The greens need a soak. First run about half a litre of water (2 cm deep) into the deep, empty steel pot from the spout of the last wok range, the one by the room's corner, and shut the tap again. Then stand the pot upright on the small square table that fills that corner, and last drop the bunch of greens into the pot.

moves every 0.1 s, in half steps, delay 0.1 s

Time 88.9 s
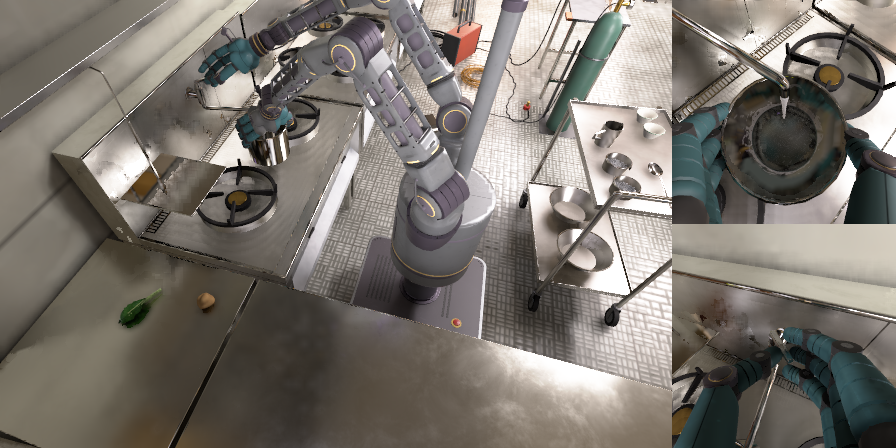C551 R366710616412547492491500600011t500482730i537511732m500521736r463509732e543625596 L418754586472579555589500545174t500603733i537403735m500401735r463401735e512617483

Rt500503499
Ri500501500m500486494
hold
Rt500505499i500499500m500485494r500499500
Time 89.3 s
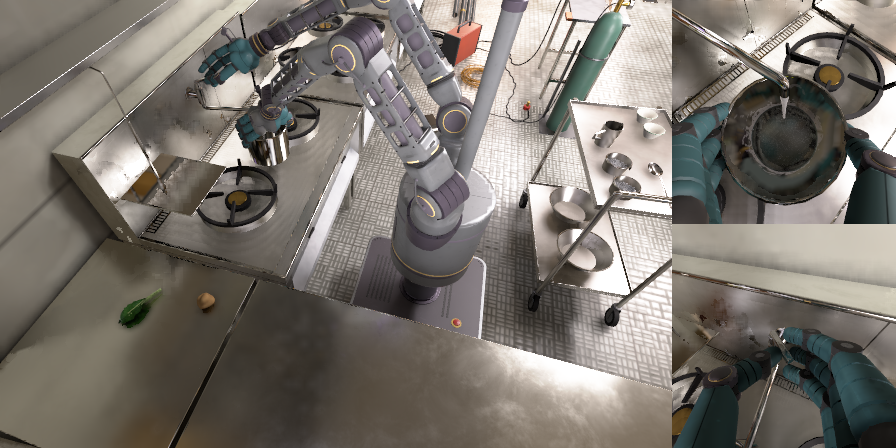C551 R366710616412547492491500600011t500482730i537511732m500521736r463510732e543625596 L418754586472579555589500545174t500603733i537403735m500401735r463401735e512617483

Ri500499500
Rm500485493
hold
hold
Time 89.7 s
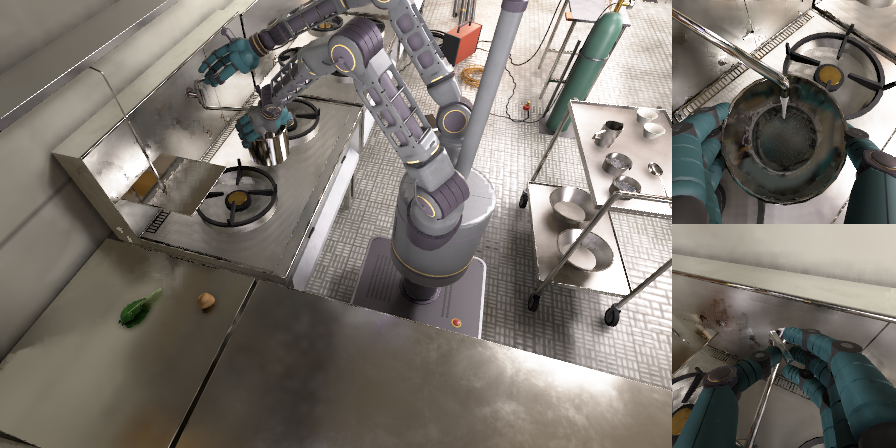C551 R366710616412547492491500600011t500482730i537511732m500521736r463509732e543625596 L418754586472579555589500545174t500603733i537403735m500401735r463401735e512617483

hold
hold
hold
hold
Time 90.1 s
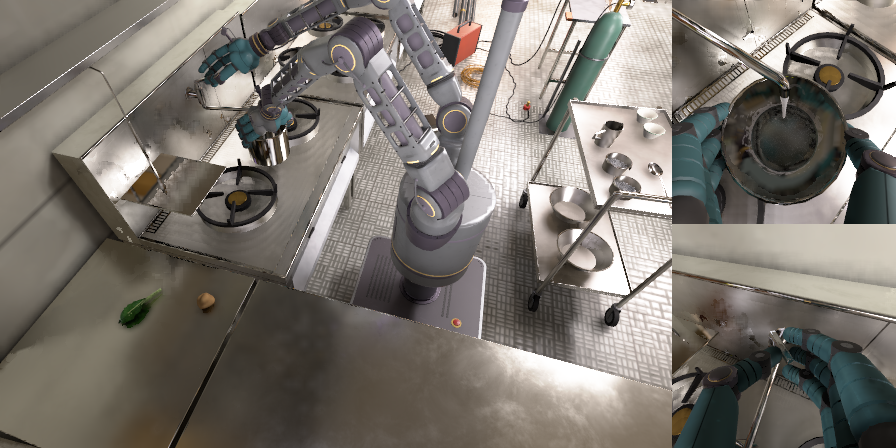C551 R366710616412547492491500600010t500482730i537511732m500521735r463509732e543625596 L418754586472579555589500545174t500603733i537403735m500401735r463401735e512617483

hold
hold
Li500516502m500519503
hold
